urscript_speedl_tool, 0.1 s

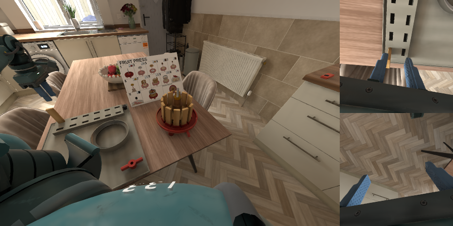R 447 164 33, 0 100 0, -90 0 43, 110. L -561 304 441, 1 100 -1, 32 -1 -95, 33. Base. Head 26 43. Camera 506, 0 68 73, 100 0 0

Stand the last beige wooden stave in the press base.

speedl(in_tool([0.000, 0.000, 0.000, 0.00, 0.00, 0.00]), a=5) # right
rq_move(0) # right
speedl(in_tool([-0.160, -0.055, 0.158, -0.08, -0.04, -0.34]), a=5) # left
rq_move(178) # left
set_base([0.000, 0.000, 0.00])
set_head([0.00, 0.00])
